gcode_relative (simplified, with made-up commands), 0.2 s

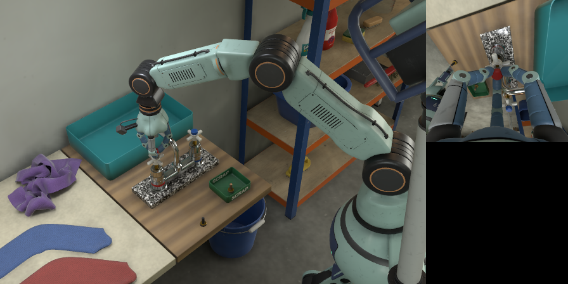R 595 -58 173, -1 1 -100, 21 -98 -1, 13, tips 0 -15 146, 13 9 146, -12 7 146. Base. Camera 181 983 1226, 17 -72 -68, -97 -23 0

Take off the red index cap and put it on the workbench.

G91 G1 X0.1 Y0.1 Z8.4 A0.0 B0.0 C0.0 S45.0
